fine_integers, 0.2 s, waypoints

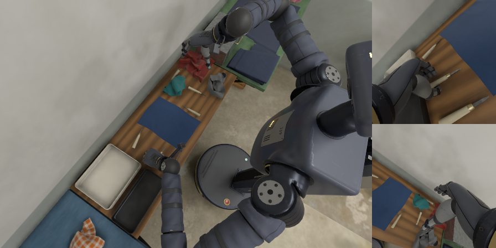R 498 -105 364, 0 0 -100, 100 0 0, 96, tips 15 -12 123, 21 106 124, 4 106 125, -13 107 122, -28 104 102. L 472 260 26, 0 -1 -100, -100 5 0, 35, tips 15 -22 124, 21 -72 126, 4 -72 125, -12 -73 122, -27 -75 109. Base. Camera 311 347 876, 14 -35 -92, -85 -52 7
49843,-10452,36396,-22218,-22203,10,9600,1493,-1205,12306,2111,10565,12424,395,10633,12532,-1255,10669,12163,-2814,10436,10223,47204,25985,2559,21575,-22768,47,3547,1492,-2175,12433,2119,-7237,12551,410,-7206,12517,-1216,-7312,12157,-2737,-7507,10924,0,0,0

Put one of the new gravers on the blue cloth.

49835,-10453,36370,-22218,-22203,8,9600,1492,-1200,12307,2113,10562,12425,393,10631,12533,-1256,10666,12164,-2815,10434,10224,47216,25991,2343,21576,-22767,47,3537,1507,-2152,12425,2117,-7283,12549,381,-7151,12520,-1220,-7342,12159,-2732,-7490,10924,9,0,0
